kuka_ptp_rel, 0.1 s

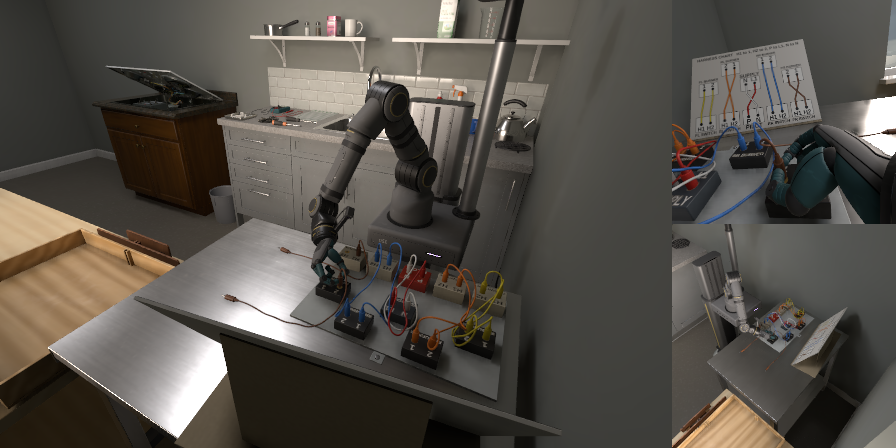R joints 24 28 -5 123 105 56 -83, 500 -30 142, 24 79 -56, 96 -26 6, 2, tips 16 28 90, 16 48 92, 5 38 53. Torso joints 549. Base. Camera 1027 227 621, -78 -40 -49, -47 89 1

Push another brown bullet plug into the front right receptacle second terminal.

PTP_REL {A1 -0.08, A2 0.27, A3 0.14, A4 0.23, A5 1.18, A6 0.22, A7 -1.92}
GRIP(0.0)
